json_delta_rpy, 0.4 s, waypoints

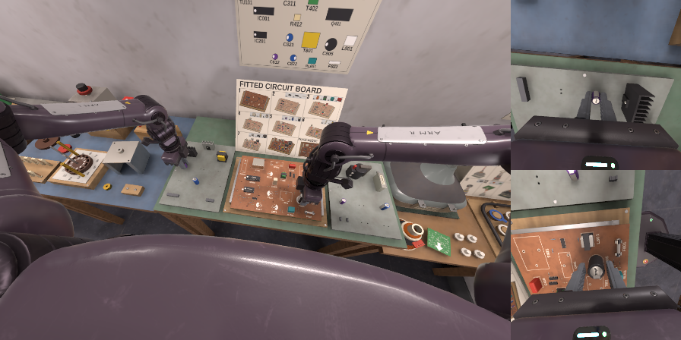R 382 -125 62, 0 1 -100, -100 0 0, 39. L 474 375 20, 0 0 -100, 100 0 0, 15. Base. Camera 123 12 635, 51 8 -86, 15 -99 0

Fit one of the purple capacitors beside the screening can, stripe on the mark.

{"right": {"position": {"x": 0.0, "y": 0.7, "z": 4.5}, "rotation": {"roll": 0.0, "pitch": -0.1, "yaw": 0.0}}, "left": {"position": {"x": 0.3, "y": -0.4, "z": 5.8}, "rotation": {"roll": -0.1, "pitch": 0.1, "yaw": 0.0}, "grip": 0.07}}
